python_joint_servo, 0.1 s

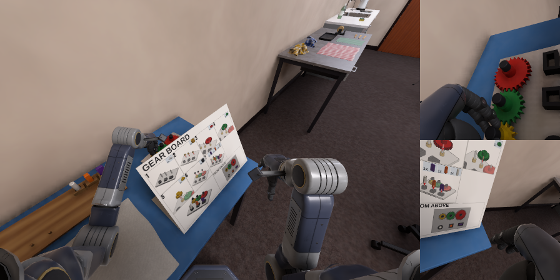R joints -9 17 6 135 -4 -115 0, 387 -182 1010, 0 0 -100, 100 0 0, 96, tips 15 -12 123, 21 106 124, 4 106 125, -13 107 122, -28 104 102. L joints 32 35 -35 85 14 -77 10, 591 261 907, 0 0 -100, -100 -8 0, 11, tips 14 -35 124, 24 -59 125, 6 -62 126, -10 -43 56, -22 -42 51. Torso joints 615. Base. Head 0 46. Camera 114 1 1477, 70 0 -72, 0 -100 0
right.servo_j([-0.162, 0.305, 0.102, 2.358, -0.071, -2.014, 0.003])
right.gripper.move(0.096)
right.move_thumb(0.015, -0.012, 0.123)
right.move_index(0.021, 0.106, 0.124)
right.move_middle(0.004, 0.106, 0.125)
right.move_ring(-0.013, 0.107, 0.122)
right.move_little(-0.028, 0.104, 0.102)
left.servo_j([0.551, 0.607, -0.603, 1.483, 0.239, -1.342, 0.180])
left.gripper.move(0.011)
left.move_thumb(0.014, -0.035, 0.124)
left.move_index(0.024, -0.059, 0.125)
left.move_middle(0.006, -0.062, 0.126)
left.move_ring(-0.010, -0.043, 0.056)
left.move_little(-0.022, -0.042, 0.051)
torso.move(0.615)
base.move(0.000, 0.000, 0.000)
head.move(0.002, 0.799)

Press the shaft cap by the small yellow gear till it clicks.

right.servo_j([-0.163, 0.306, 0.102, 2.356, -0.071, -2.014, 0.003])
left.servo_j([0.551, 0.601, -0.604, 1.473, 0.235, -1.328, 0.178])
left.gripper.move(0.000)
left.move_thumb(0.014, -0.045, 0.121)
left.move_index(0.023, -0.055, 0.124)
left.move_middle(0.006, -0.055, 0.123)
left.move_ring(-0.011, -0.042, 0.056)
left.move_little(-0.021, -0.042, 0.051)
